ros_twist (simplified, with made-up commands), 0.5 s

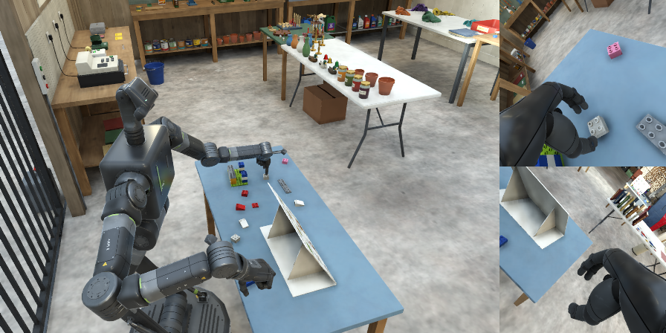R 421 -420 367, 0 0 -100, 82 58 0, 48, tips 14 15 124, 24 78 125, 6 78 125, -10 40 66, -22 39 60. L 444 629 60, -1 0 -100, 10 -100 0, 47, tips 15 -16 124, 23 -77 126, 7 -78 126, -10 -40 66, -21 -39 59. Base. Camera 458 -1118 1260, -5 83 -56, 100 4 -3

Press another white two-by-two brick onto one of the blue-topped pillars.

right_twist: {linear: {x: 0.000, y: 0.001, z: 0.000}, angular: {x: 0.00, y: 0.00, z: 0.00}}
right_gripper: {position: 0.048}
right_thumb: {thumb_x: 0.000, thumb_y: 0.000, thumb_z: 0.000}
right_index: {index_x: 0.000, index_y: 0.000, index_z: 0.000}
right_middle: {middle_x: 0.000, middle_y: 0.000, middle_z: 0.000}
right_ring: {ring_x: 0.000, ring_y: 0.000, ring_z: 0.000}
right_little: {little_x: 0.000, little_y: 0.000, little_z: 0.000}
left_twist: {linear: {x: 0.002, y: -0.002, z: -0.017}, angular: {x: -0.01, y: 0.00, z: -0.01}}
left_gripper: {position: 0.047}
left_thumb: {thumb_x: 0.000, thumb_y: 0.000, thumb_z: 0.000}
left_index: {index_x: 0.000, index_y: 0.000, index_z: 0.000}
left_middle: {middle_x: 0.000, middle_y: 0.000, middle_z: 0.000}
left_ring: {ring_x: 0.000, ring_y: 0.000, ring_z: 0.000}
left_little: {little_x: 0.000, little_y: 0.000, little_z: 0.000}
cmd_vel: {linear: {x: 0.000, y: 0.000}, angular: {z: 0.000}}
